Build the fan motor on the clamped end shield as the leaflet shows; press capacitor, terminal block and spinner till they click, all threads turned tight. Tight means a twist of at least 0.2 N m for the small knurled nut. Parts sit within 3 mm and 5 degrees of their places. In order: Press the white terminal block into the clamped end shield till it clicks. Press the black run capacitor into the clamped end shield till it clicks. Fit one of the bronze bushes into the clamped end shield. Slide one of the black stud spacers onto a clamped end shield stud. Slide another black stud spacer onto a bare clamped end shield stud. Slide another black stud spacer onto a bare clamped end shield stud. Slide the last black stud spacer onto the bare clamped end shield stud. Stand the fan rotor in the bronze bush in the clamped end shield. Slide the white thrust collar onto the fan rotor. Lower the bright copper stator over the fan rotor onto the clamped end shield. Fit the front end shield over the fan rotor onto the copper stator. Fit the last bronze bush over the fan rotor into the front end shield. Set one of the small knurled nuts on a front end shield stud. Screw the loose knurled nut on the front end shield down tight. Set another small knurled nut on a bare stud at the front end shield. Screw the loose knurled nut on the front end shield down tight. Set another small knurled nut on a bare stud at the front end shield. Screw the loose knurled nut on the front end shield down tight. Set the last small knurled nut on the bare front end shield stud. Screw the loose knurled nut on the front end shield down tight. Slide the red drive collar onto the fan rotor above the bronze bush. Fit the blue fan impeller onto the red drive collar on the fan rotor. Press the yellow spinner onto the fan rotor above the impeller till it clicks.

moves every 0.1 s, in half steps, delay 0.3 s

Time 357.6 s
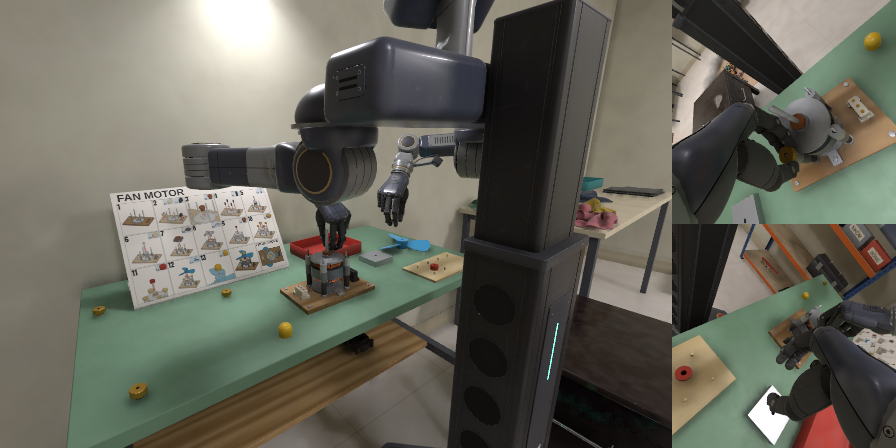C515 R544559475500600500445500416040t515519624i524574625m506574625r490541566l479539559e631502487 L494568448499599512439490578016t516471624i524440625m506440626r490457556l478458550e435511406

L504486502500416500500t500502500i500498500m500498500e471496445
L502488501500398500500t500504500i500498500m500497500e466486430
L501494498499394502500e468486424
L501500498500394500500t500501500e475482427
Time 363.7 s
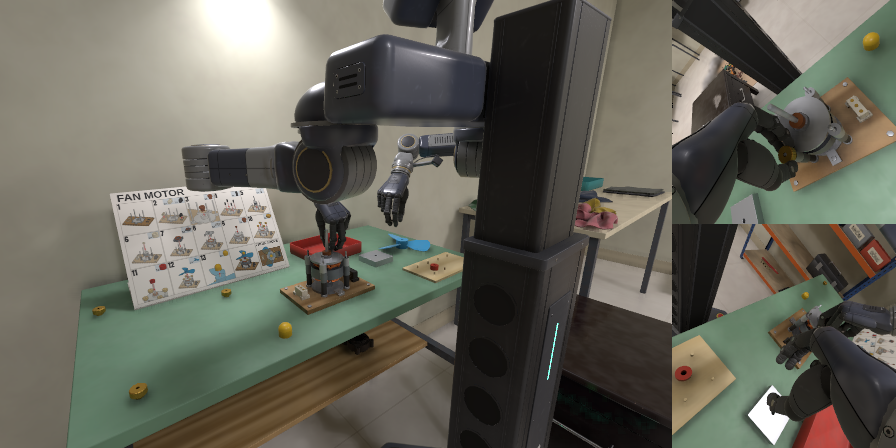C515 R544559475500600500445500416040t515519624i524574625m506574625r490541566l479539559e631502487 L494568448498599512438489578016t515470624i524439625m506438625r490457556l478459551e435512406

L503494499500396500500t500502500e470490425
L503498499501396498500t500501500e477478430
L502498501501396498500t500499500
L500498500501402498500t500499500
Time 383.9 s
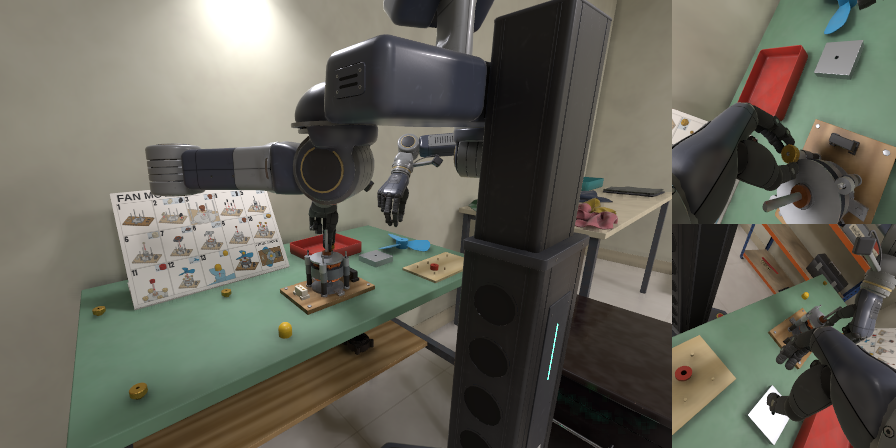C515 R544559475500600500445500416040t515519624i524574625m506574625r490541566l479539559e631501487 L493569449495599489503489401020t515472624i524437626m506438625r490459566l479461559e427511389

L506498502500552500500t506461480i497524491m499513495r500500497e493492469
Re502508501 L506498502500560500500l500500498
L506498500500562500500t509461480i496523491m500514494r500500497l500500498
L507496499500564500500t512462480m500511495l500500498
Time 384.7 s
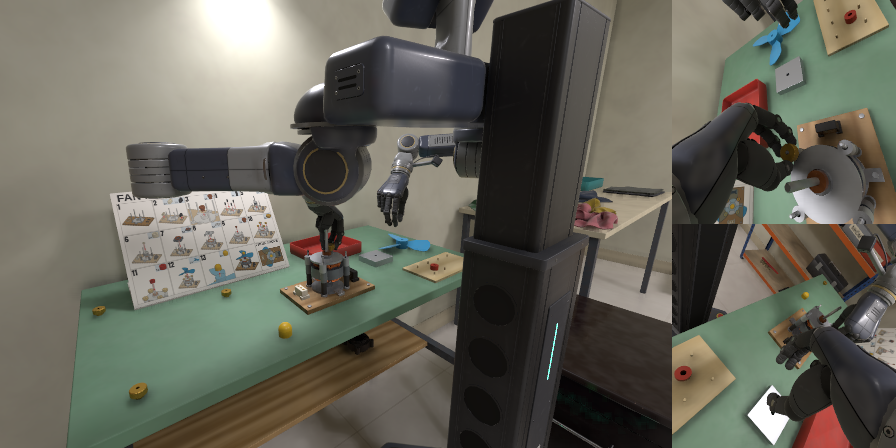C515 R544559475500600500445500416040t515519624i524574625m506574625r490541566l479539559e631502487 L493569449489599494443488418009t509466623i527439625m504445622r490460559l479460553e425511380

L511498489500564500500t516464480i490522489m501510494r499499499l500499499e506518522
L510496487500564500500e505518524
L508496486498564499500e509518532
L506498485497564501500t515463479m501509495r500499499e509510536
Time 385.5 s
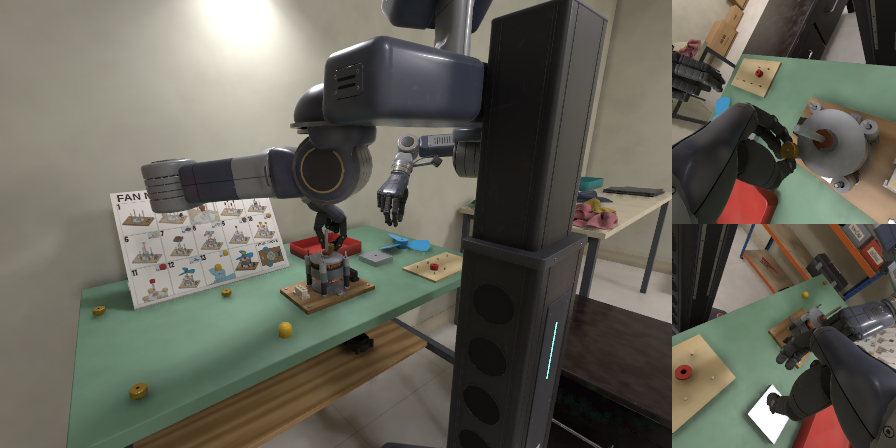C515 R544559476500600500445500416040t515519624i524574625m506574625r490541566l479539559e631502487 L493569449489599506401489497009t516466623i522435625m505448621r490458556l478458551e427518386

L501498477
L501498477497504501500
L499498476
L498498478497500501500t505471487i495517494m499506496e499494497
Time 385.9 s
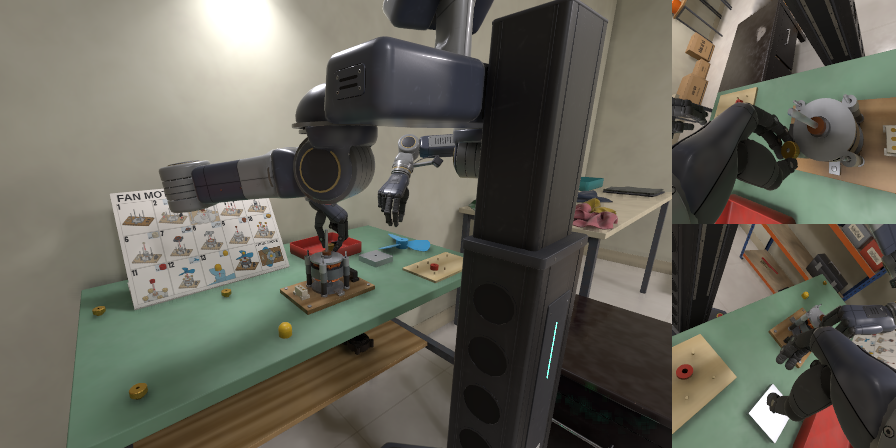C515 R545559476500600500445500417040t515519624i524574625m506574625r490541566l479539559e631502487 L494569450492599509405489530009t515466623i524435625m506448621r490457556l478458550e430520394

L499498480497492503500t502490497i498506499m500502499e496490494
L502498486497484503500t501501500i500499500m501500500
L503498488497486501500t502502500i501498500m501498500
L501498487497486501500t502502499i500496499m501496500
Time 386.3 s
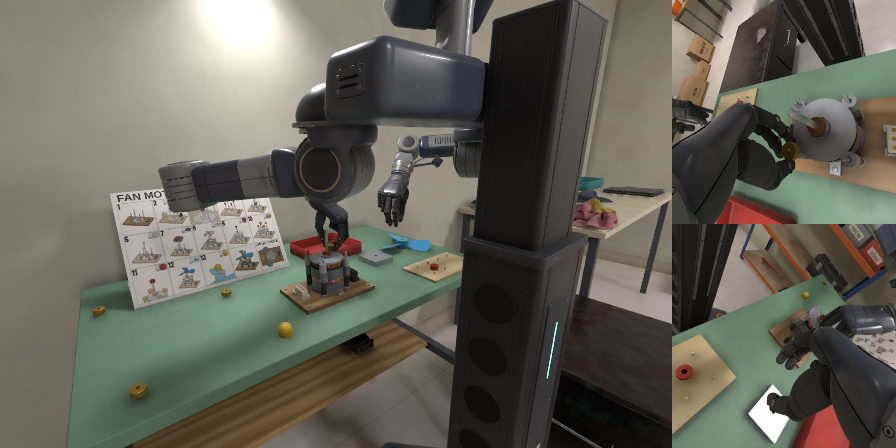C515 R544559476500600500445500416040t515519624i524574625m506574625r490541566l479539559e631502487 L494569450492599510405490529009t513466623i525436626m505447621r490457556l478458550e430519393

L499492491497454501500t501503499i500495499m500495500
L500488496497418501500t502506500i499496500m501490502r500500503l500501503e483480452
L498490499500402500500t503505501i498500500m500489503r500501504e480468442
L497496501500400500500m500490503r500502507l501502506e485466451
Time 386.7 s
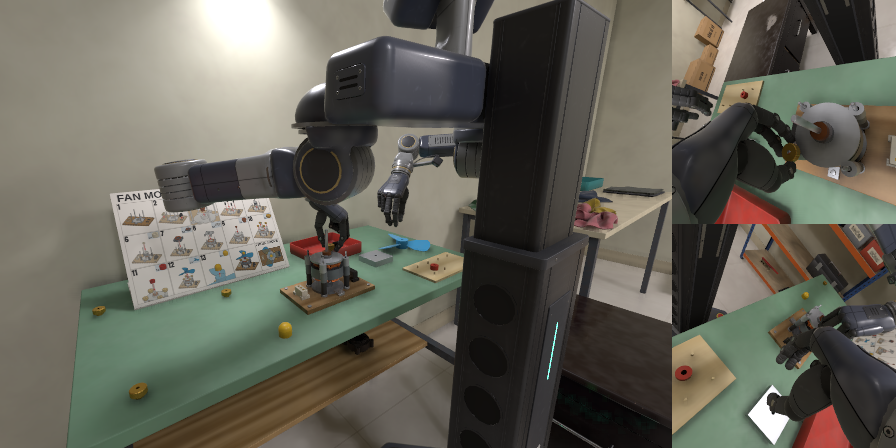C515 R544559475500600500445500416040t515519624i524574625m506574625r490541566l479539559e631502487 L494569449490599508402489515017t513470623i526433625m506443622r490457556l478458550e429519392

L497504501500406500500t501500501i499502500m500496501r500501504l501501503
L498510499501412498500r500499503
L499508497503438499500m500501500r500500502l500500502
L499502497503472499500r500500502
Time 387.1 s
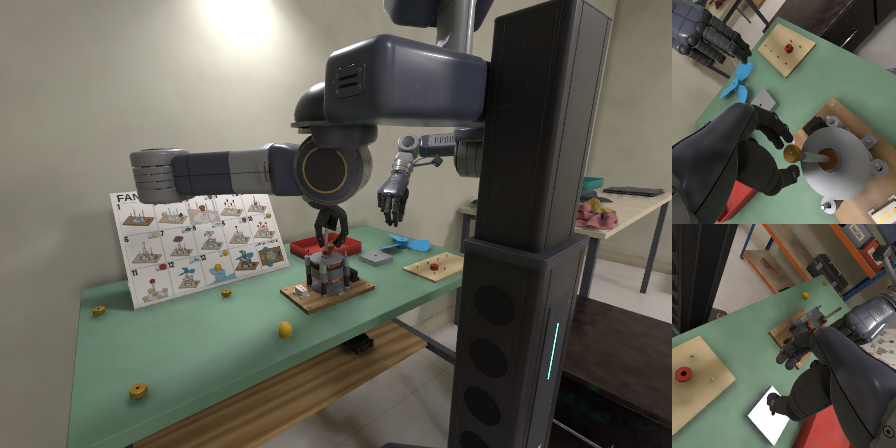C515 R544558475500600500445500416040t515519624i524574625m506574625r490541566l479539559e631502487 L493567449487599498416488446030t515476624i524432625m506431625r490459562l478460555e426513382

hold
Lr500501501l500500502
Lr500501501
Lr500501501
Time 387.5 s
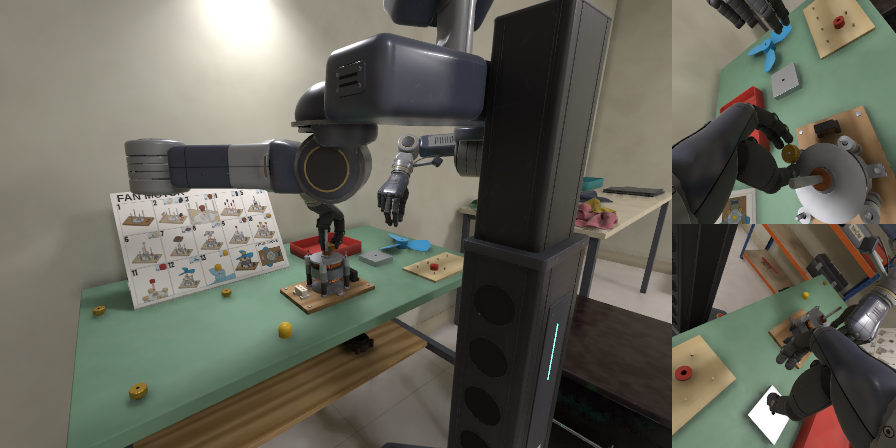C515 R544559475500600500445500416040t515519624i524574625m506574625r490541566l479539559e631502488 L493569449489599495441490420028t515475624i524432625m506432625r490459564l478461558e425509379

Lr500500501
L503498497
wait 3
L501498498499502502500t500491500i500509500m500509500
L501498498500504500500t500496499i499502500m500502500
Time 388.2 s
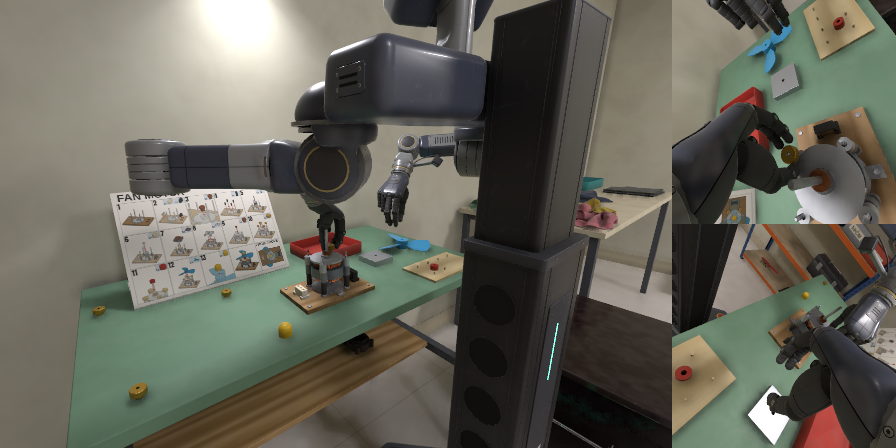C515 R544559475500600500445500416040t515519624i524574625m506574625r490541566l479539559e631502488 L494569449489599495441490420028t515475624i524432625m506432625r490460566l478461559e425509379

L501498498500506500500t501482495i498508498m500507497r500500498l501500498
L501500498500506500500t503468486i497513494m499512493r500500497
L503500499500506500500t505459479i497519492m499517491l501500497
L502498501500510500500i498520492m499512494r500500497
L504498500500530500500t506460479i498522491m500513494r500500497l501500498
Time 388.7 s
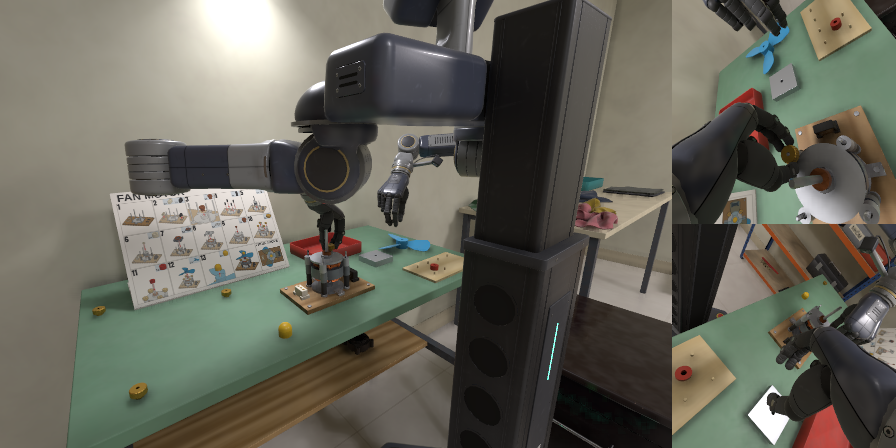C515 R544559475500600500445500416040t515519624i524574625m506574625r490541566l479539559e631502488 L493569449489599495439489422019t516471624i523436625m506437624r490460566l478461559e425509379

L507498499500550500500r500500497l500500498
L508498497500560500500r500500497l500500498
L509498495500564500500l500500498
L507498492500564500500r500499497l500499498
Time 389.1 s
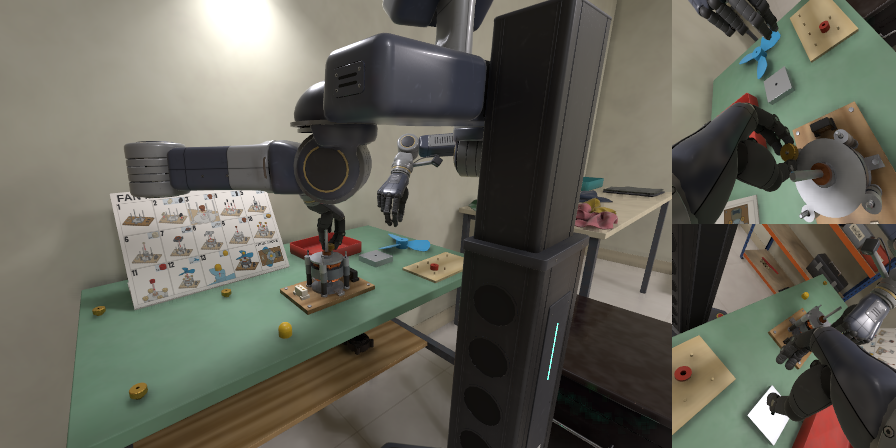C515 R544559475500600500445500416040t515519624i524574625m506574625r490541566l479539559e631502488 L493569449488599496430489429014t515468623i524437625m505442622r490460562l479461556e425511379

L508498490498564499500
L506498490498564499500e509510536
L505498487500566500500r499499499l500499498
L503498486499566502500
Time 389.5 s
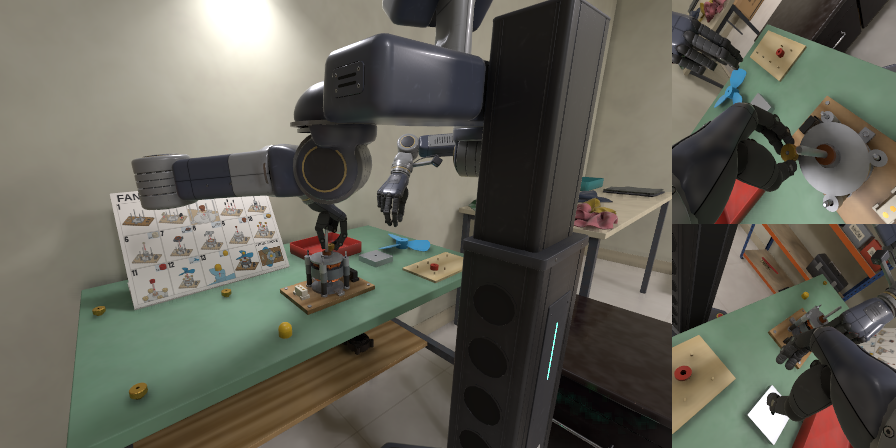C515 R544559475500600500445500416040t515519624i524574625m506574625r490541566l479539559e631502487 L494569449488599502406489468014t514468623i524437624m507441622r490460559l479460553e426516383

L502498486497560501500
L502498486498538499500t509460479r500499499
hold
L501498487497504501500
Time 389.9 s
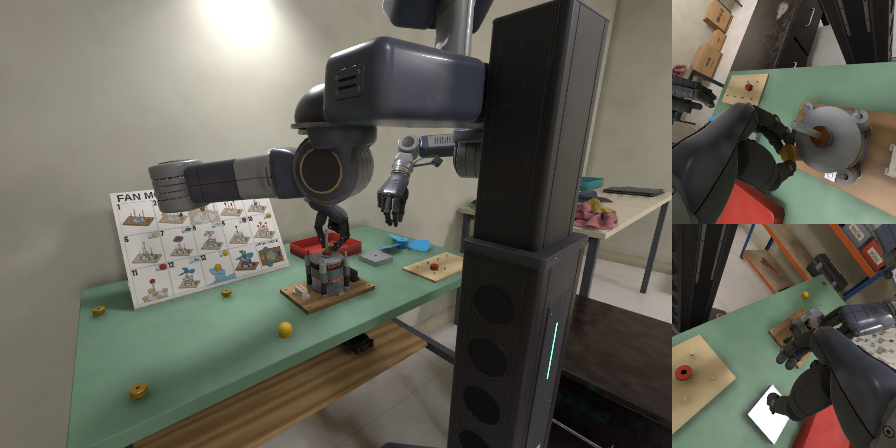C515 R544559475500600500445500416040t515519624i524574625m506574625r490541566l479539559e631502487 L494569449490599508402489515014t513468623i524438624m507441622r490458557l478459551e429519391

hold
hold
L502498490498492499500t507468486i497516494m499510495e499492497
L503498493498482499500t502488497i499505499m499504499
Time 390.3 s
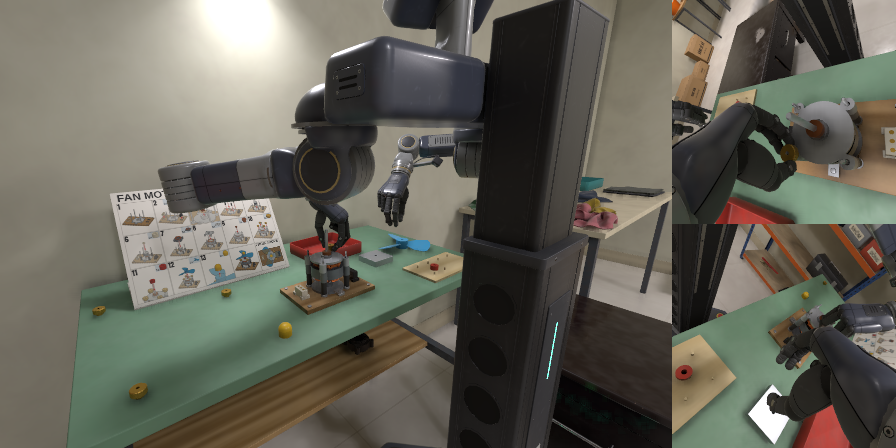C515 R544559475500600500445500416040t515519624i524574625m506574625r490541566l479539559e631502487 L494569449492599509405489531014t514468623i524438624m507441622r490458556l478459551e430519394

L503498493500484500500t500501500i500499500m500499500
L503498493499486502500t501502500i500498500m500498500
L503492499499454502500t501502500i500496500m501497500
L500488504500418500500t502502499i500496500m501496500e483482452
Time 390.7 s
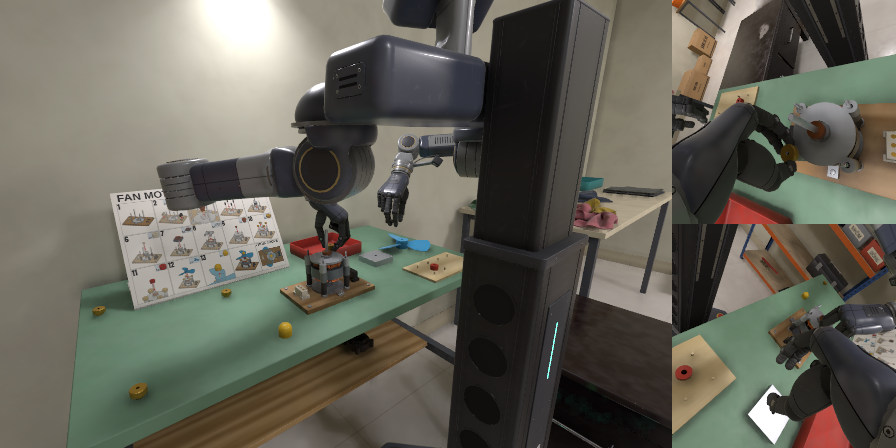C515 R544559475500600500445500416040t515519624i524574625m506574625r490541566l479539559e631502487 L494569449491599508404490525015t513469624i524438625m506441622r490458556l478459551e429518393

L497490503501402498500i500499500m500498500e482472443
L496496498501400498500i500501500e485466446
L498504499501406498500t500502500i500501500r500501502l500501501
L498510499500414500500t501501501i500499501m500498502r500501504l500501503
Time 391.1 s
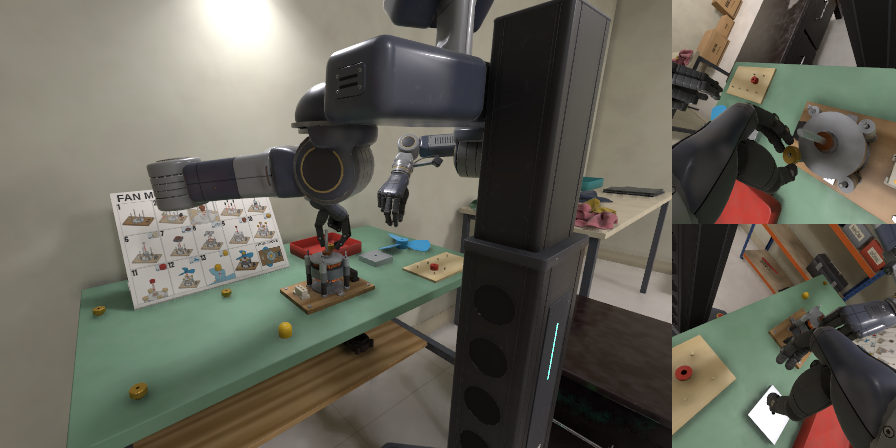C515 R544559475500600500445500416040t515519624i524574625m506574625r490541566l479539559e631502487 L494567449488599504401489490022t513473624i524434625m507438623r490458556l478459551e427517387

L499508497500438500500i500498501m500496502l501502507e497490497
L501502498503472499500r500501506
Lr500501505l500500503
Lm500499501r500501505l500500502
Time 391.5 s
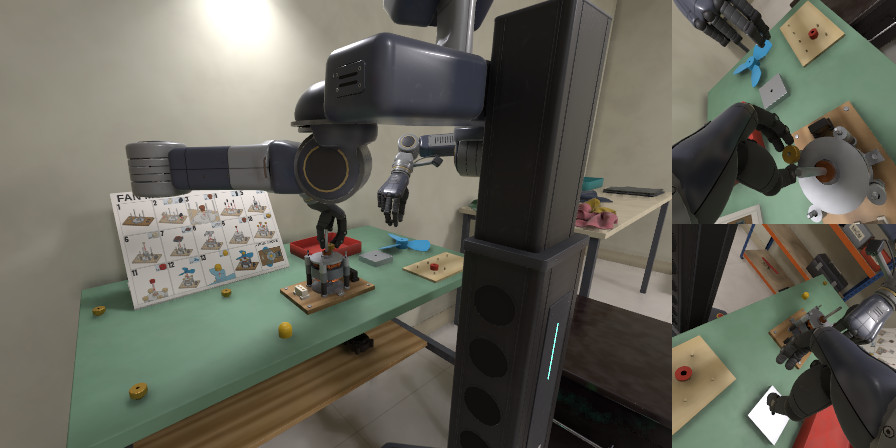C515 R544559475500600500445500416040t515519624i524574625m506574625r490541566l479539559e631502487 L494568449488599495431488428025t514475623i524434625m507436623r490459558l478460552e425509380

L501498498500500500500t500499500i499502500l500500502
Lt500491500i499506500m500508500
L498500499500502500500t500488500m500511500
L498500499500504500500t500501500i500506500m500505500
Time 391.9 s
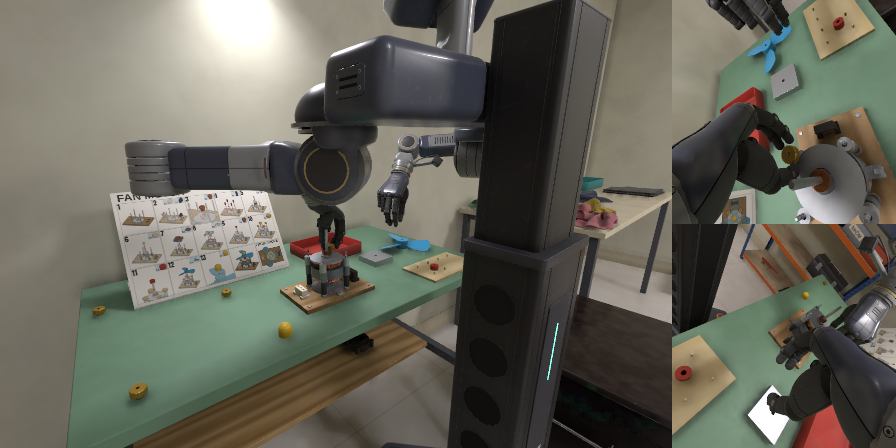C515 R544559475500600500445500416040t515519624i524574625m506574625r490541566l479539559e631502487 L494568449489599495441490420027t515475624i524433626m507433625r490460564l478461558e425510379

L500500500500506500500t500497499i500502499
L503500499500506500500t502479493i498511496m499507496r500500498l501500499
L501500498500506500500t504463485i497517493m499515492r500500497l501500497
L502500496500520500500m499513494
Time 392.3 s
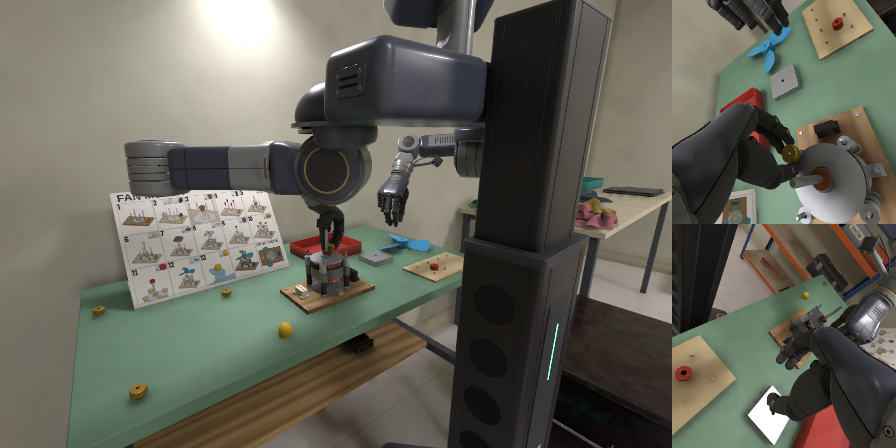C515 R544559475500600500445500416040t515519624i524574625m506574625r490541566l479539559e631502487 L493568449489599495440490421019t515472625i524437626m507440626r490460566l478461559e425510379

L504498495500544500500t506463483i497519492m499511494r500500497l501500497
L507498494500558500500t509462481i496522491m499512493r500500497
L507498492500562500500t509459478i496525489m499514492l501499498
L508498490500564500500r500500497l500500498
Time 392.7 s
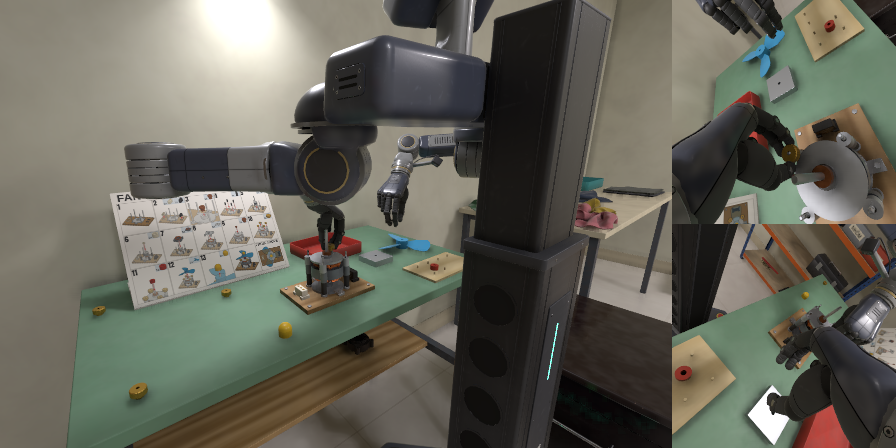C515 R544559475500600500445500416040t515519624i524574625m506574625r490541566l479539559e631502488 L493569449489599496433489426012t512468624i524438625m507445623r490460563l479461557e425511379

L509498489500566500500i498527488m498512493l500500498e510514534
L509498484497564501500r500499497l500500498e509508536
L507498483497564501500e509510536
L505498483497566501500t506460479i497526489m499510494l500499499e513508542
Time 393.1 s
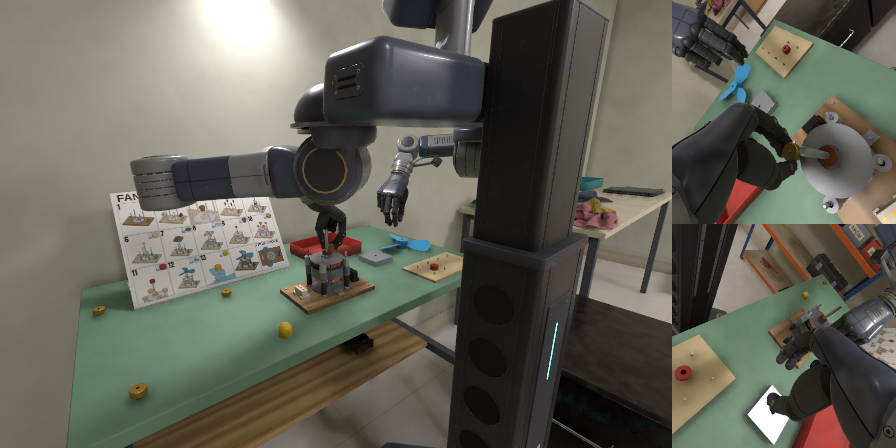C515 R544559475500600500445500416040t515519624i524574625m506574625r490541566l479539559e631502487 L493569450488599502408490463011t515468624i520437625m507446623r490460560l479460554e426517382

L501498481497566501500t506461479i497525489r500499499l500499499e512504539
L500498483497548501500e510500530
L500498485499522502500t507463481i493522490m500509495r499499499l500499499
Lt507464483i493522491m500508496r499499499
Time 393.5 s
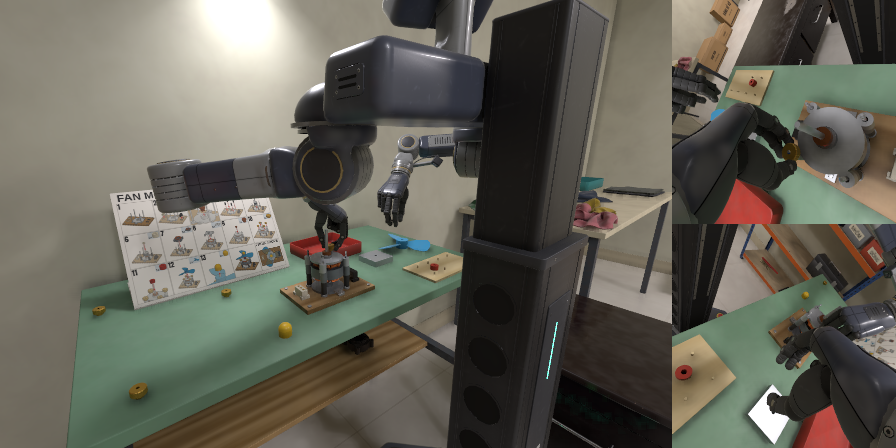C515 R544559475500600500445500416040t515519624i524574625m506574625r490541566l479539559e631502487 L494569449490599507401490510011t514468624i524437626m506447623r490459558l479460552e428518390

Lt508465483i494522491m500507496
L500498485497502501500t508466484i496521491m500507496r500499499
L501498487497496501500t503483494i498510496m500504498
L502498490497486501500t499500500i501500500m500501500r500501500
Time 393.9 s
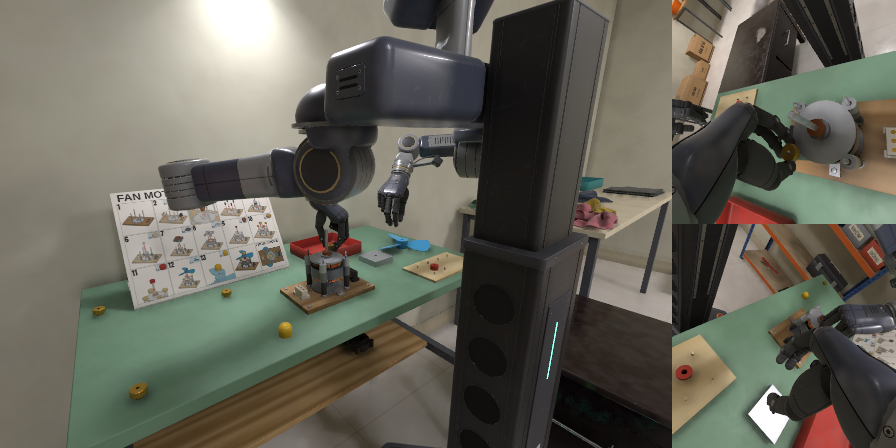C515 R544559475500600500445500416040t515519624i524574625m506574625r490541566l479539559e631502487 L494569449492599509405490530011t513468624i524438625m505446623r490458557l478459551e430519394

L501498492499484502500t500501500i501499500m500499500
L499498491500488500500t501502500i500497500m500497500
L500496496500468500500t501502500i500496500m500496500
L500488500499430502500t502505500i500494500m501490501r500501502l500501502e483482456
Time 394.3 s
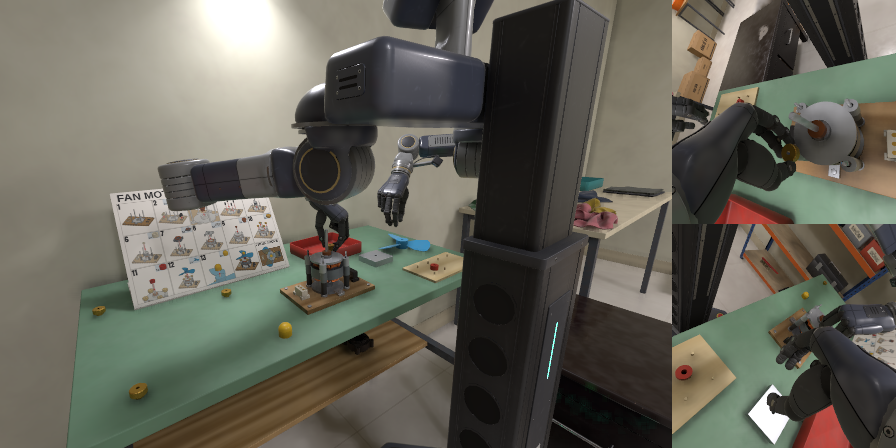C515 R544559475500600500445500416040t515519624i524574625m506574625r490541566l479539559e631502487 L494569449492599508404490526013t512469624i524437625m505446623r490458556l478458551e430519393

L497488501499406502500t503504500i500497500m501488501r500501506l500501503e479468444
L496494500500398500500i499499500m501492501r500501505l501503504e486466449
L497502501501402498500t501500500i499501500l501501505
L498506499503410499500r500500502
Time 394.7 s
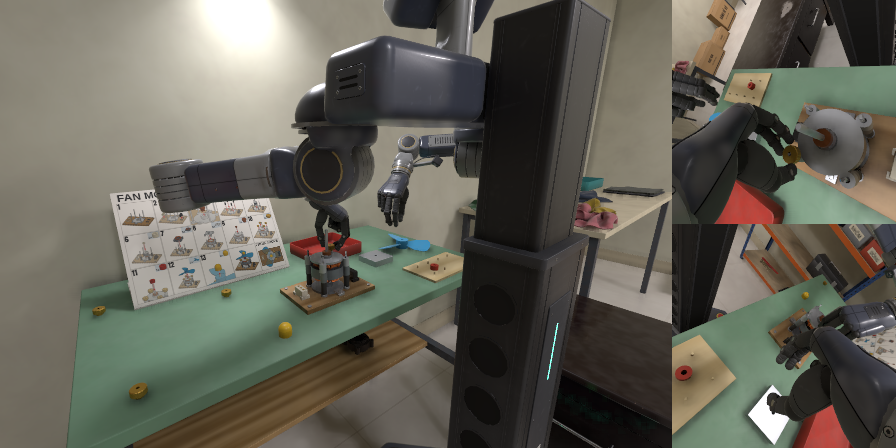C515 R544559475500600500445500416040t515519624i524574625m506574625r490541566l479539559e631502487 L494568449489599505401489497022t512473624i524433625m505440624r490459557l478459551e428517388

L499508497501426498500t500499500m500500501r500500502l500500503
L501504498501458498500r500500502
Lr500500502l500500502
L501500498r500500502
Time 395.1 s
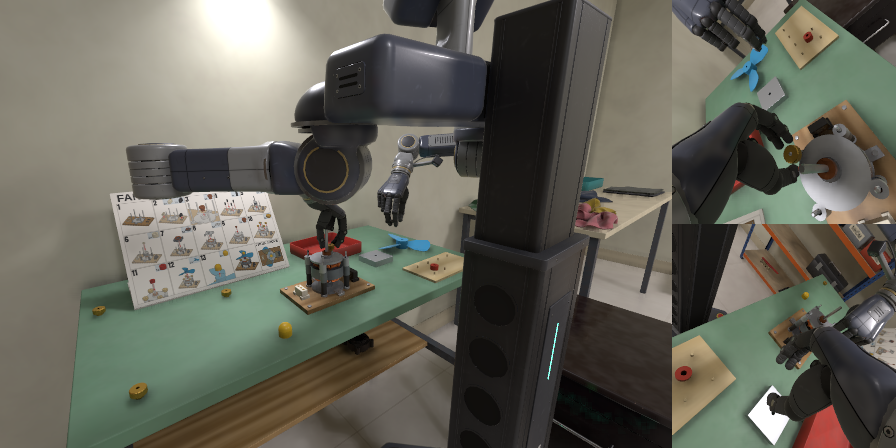C515 R544559475500600500445500416040t515519624i524574625m506574625r490541566l479539559e631502487 L493568449488599496428489432028t515475624i524432625m506432625r490460562l479461557e425510380

hold
Lt500495500i500506500m500506500
L501500498500504500500t500489500i500511500m500511500
L500500496500506500500t500497500i500502500m500501499
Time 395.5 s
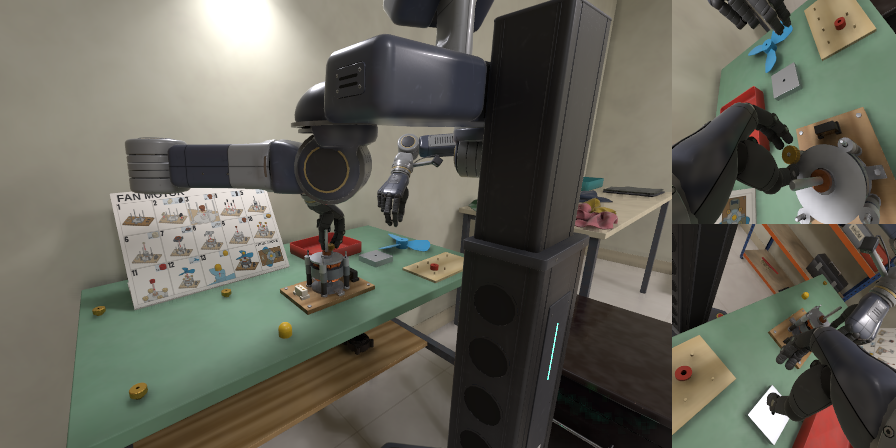C515 R544559475500600500445500416040t515519624i524574625m506574625r490541566l479539559e631502488 L493568449490599495442490420027t515475624i524432625m506432626r490460565l478461559e425509379

L501500498500506500500t501487496i499503498m500503497r500499499l501500499
L501500498499506502500t503472488i498512494m499509494r500500497l501500497
L501500498500506500500t505459479i497520491m499517491
L504498500500512500500t505462480i497521491m499513493r500500497l501500497
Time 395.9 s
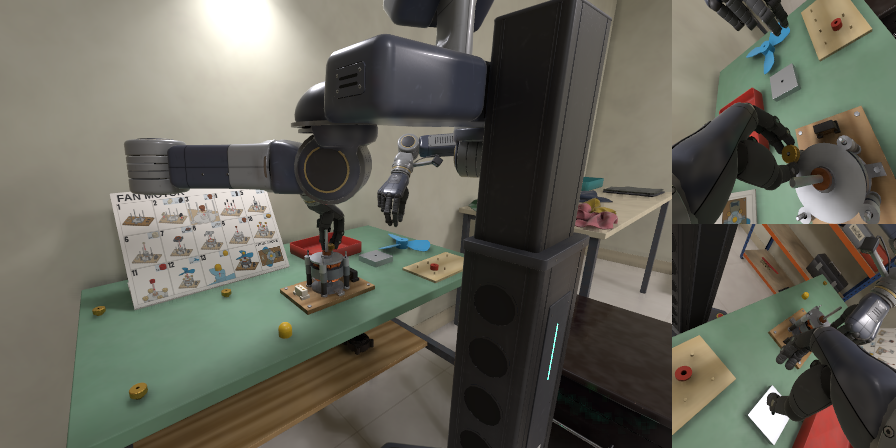C515 R544559475500600500445500416040t515519624i524574625m506574625r490541566l479539559e631502488 L493568449490599495439490421020t515472625i524436626m506438625r490460565l478461560e425509379

L506498500500534500500t505460479i496525490m500514493r500500497l501500498
L507498499500556500500m500513494l500500498
L508498497500564500500t503460479r500500497l500500498
L509498495500564500500l500500498
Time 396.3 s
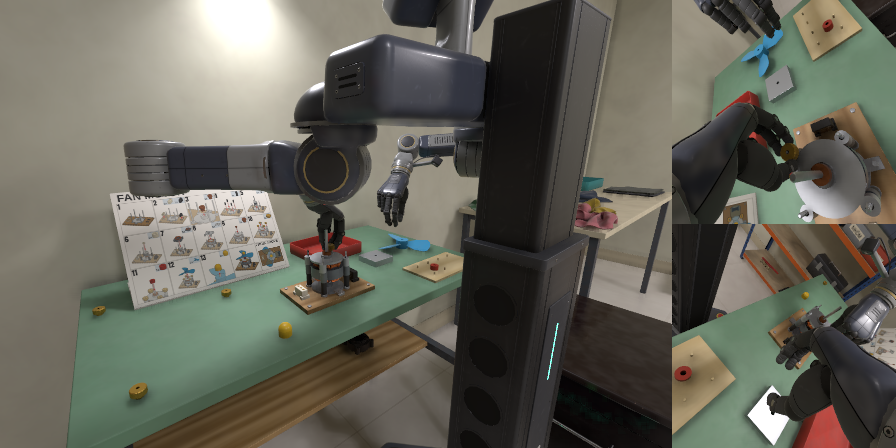C515 R544559475500600500445500416040t515519624i524574625m506574625r490541566l479539559e631502488 L493569449488599495433489427014t516468623i523436625m505443622r490460562l479461556e425510379

L510498491500564500500
L510498487500566500500t504463480i503527489m501505497r500499498l500499498e509518532
L510498485498566499500e509510536
L509498484498566499500t501463480i504529488m501502499e513510542
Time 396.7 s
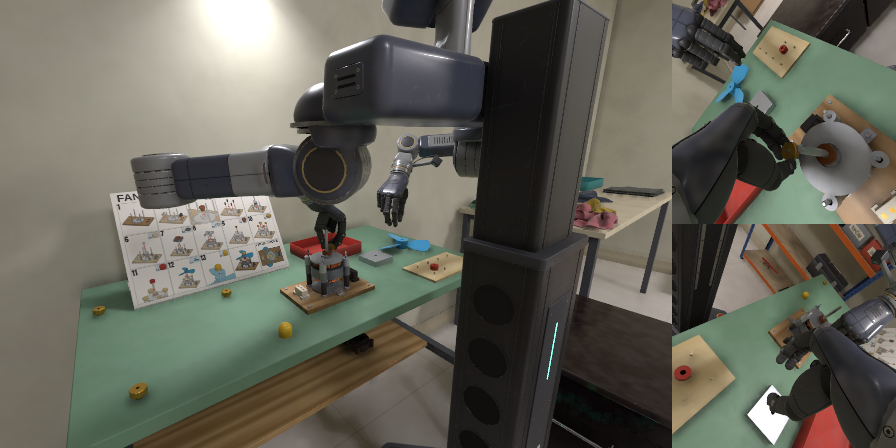C515 R544559475500600500445500416040t515519624i524574625m506574625r490541566l479539559e631502487 L493569449487599501407489464009t515466623i517435625m504449620r490460559l479461554e426515382

L508498481497566501500t499463480i504530487r499499499l500499499e513506542
L506498479497558501500e513502538
L504498480497536501500t499463480i497527489r500498499l500499499e508500523
hold
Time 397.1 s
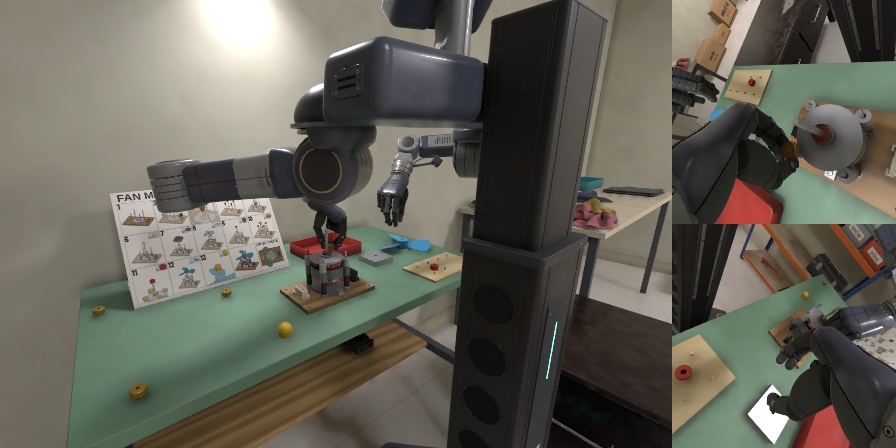C515 R544559475500600500445500416040t515519624i524574625m506574625r490541566l479539559e631502487 L493569450490599508401489510009t518466623i520434625m505451620r490459557l479460552e428518389

Lt505462479i492522491m500507495
Lt505462480i491520492m500506496
L495496481497502501500t509476490i494515495m499506497
L498496484497492501500t504495499i501504499m499502500
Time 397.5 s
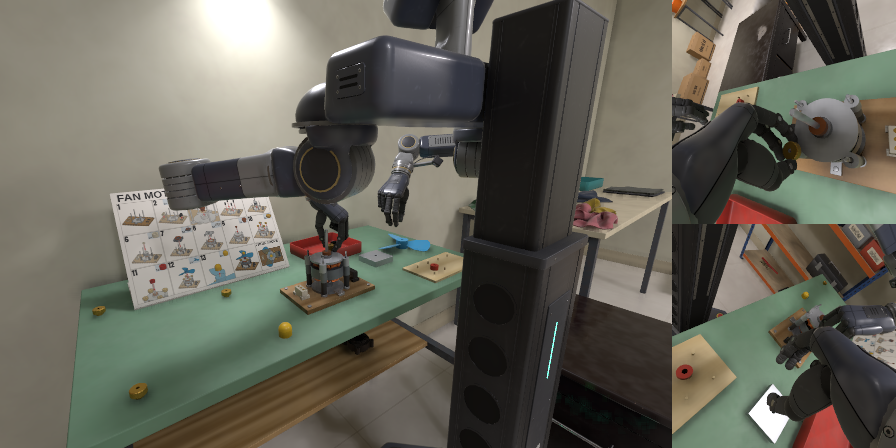C515 R545559476500600500445500417040t515519624i524574625m506574625r490541566l479539559e631502487 L495569450492599510405490529002t509462621i530439625m506451620r490458556l478458551e430519394

L499496487497486501500t503502501i503499500m500499501
Lt503503500i502497500m500497500
L497496486499498502500t503503500i503496500m500496500
Lt504505501i502495500m500492501r500501501l500500501
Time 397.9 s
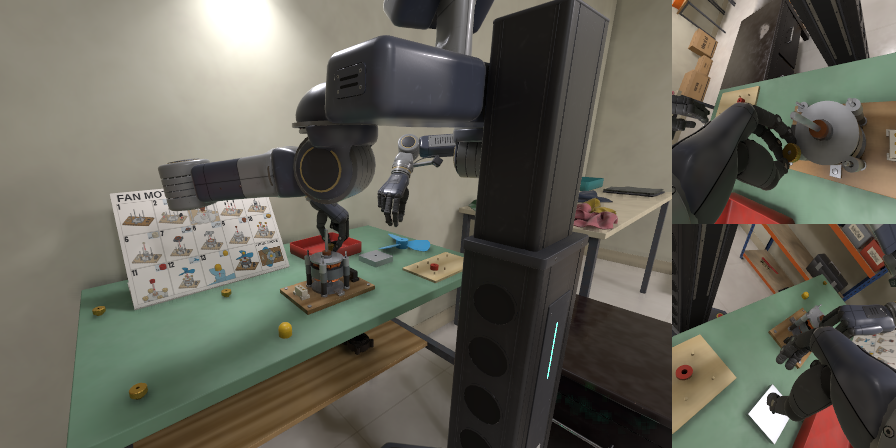C515 R544559475500600500445500416040t515519624i524574625m506574625r490541566l479539559e631502487 L495569450492599509404490525003t506463621i528438625m505451620r490457556l478458551e430519394

L499490487t506516502i500488500m501478504r500500503l500501504
L502472486t508522502i497483500m501473504r500501503l500501503
L501450487i495487500m502471503r500502507l501502505e497472501
L495426491t502506501i495497500m501490501l500500503e497458501
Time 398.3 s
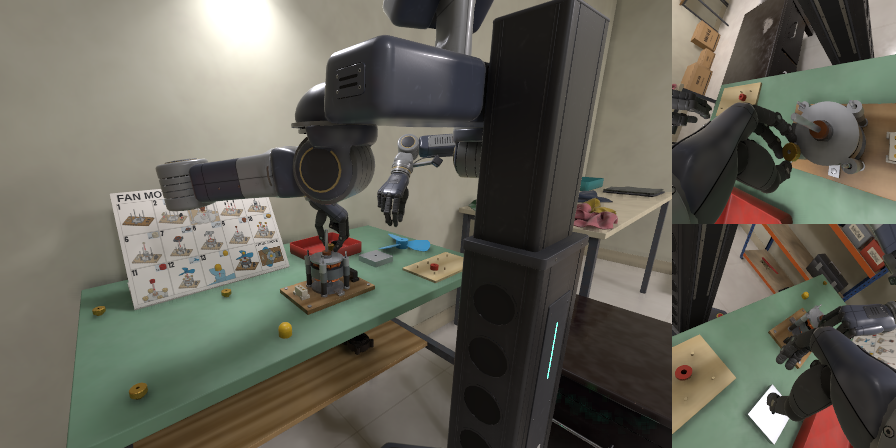C515 R544559475500600500445500416040t515519624i524574625m506574625r490541566l479539559e631502487 L494568450491599509403489522014t509468622i530434625m505446620r490458557l478458552e429518393

L487416484t500499501i497502500m500501501l500500503e494458489
L470430462498500499500i499503500r500500502l500500502e486472464
L454454438t500498500r500500502l501501502e481490436
L445490422497502497500l501501502e480506412
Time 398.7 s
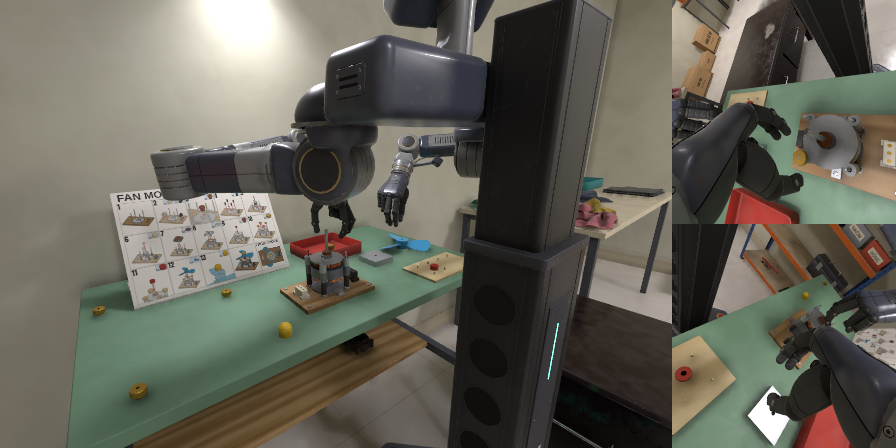C515 R544559475500600500445500416040t515519624i524574625m506574625r490541566l479539559e631502487 L494556447491599508403489523053t515487624i525420625m507417625r490460564l478460557e429513392

L441518416
L441528418496502498500
L442530420e501530397
L442532420498502499500e511526399
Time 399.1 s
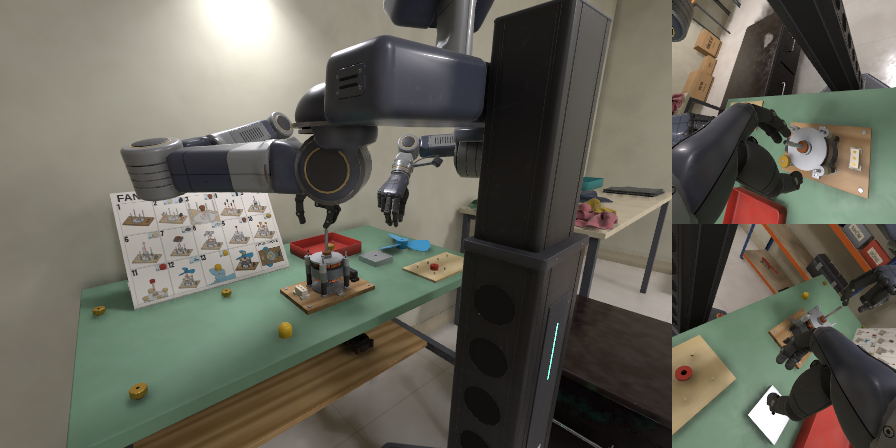C515 R544559475500600500445500416040t515519624i524574625m506574625r490541566l479539559e631502487 L483549433492599507403491524047t515484624i524422625m506422625r490460566l479461559e425510379

L442532420496502498500e517526399
L442532420496502498500e523498401
L442532420e529478402
L442532420496502498500e533466408
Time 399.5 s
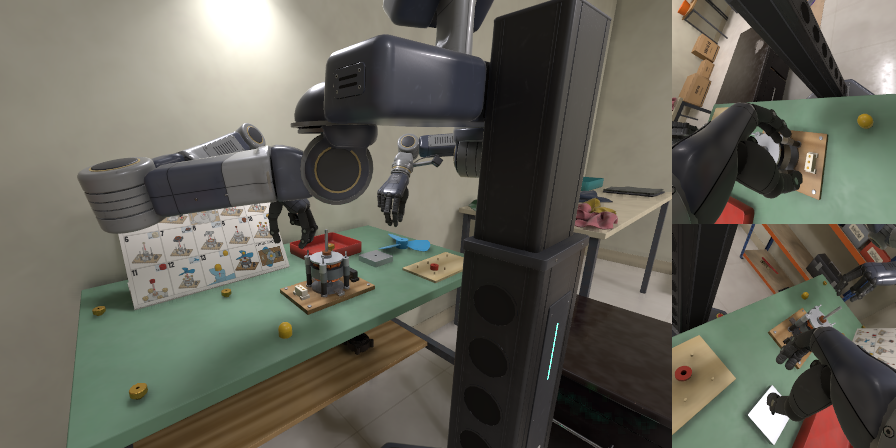C515 R544559475500600500445500416040t515519624i524574625m506574625r490541566l479539559e631502487 L470556416494600506404493525047t515484624i524422625m506422625r490460566l479461560e425517356

L442532420e537456420
L444530421496502498500e536458433
L444530421e537456446
L442532420498502499500e536462454
